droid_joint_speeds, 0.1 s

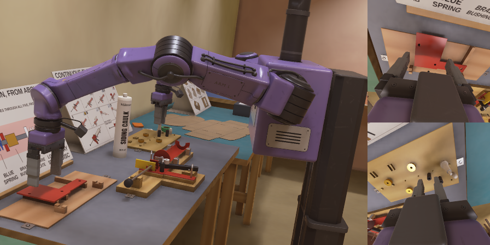R joints 114 80 53 82 -57 -92 48, 473 -553 73, 0 0 -100, -35 -94 0, 28. L joints 108 15 29 53 -16 -74 25, 652 246 63, 0 0 -100, -19 -98 0, 94. Torso joints 770. Base. Camera 228 1367 492, 7 -98 -21, -99 -10 12

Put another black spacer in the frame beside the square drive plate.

[-0.09, -0.04, -0.04, -0.04, -0.03, 0.16, -0.08, 0.70, -0.01, 0.00, 0.00, -0.01, 0.00, -0.01, 0.00, 0.00, 0.000, 0.000, 0.000, 0.00]
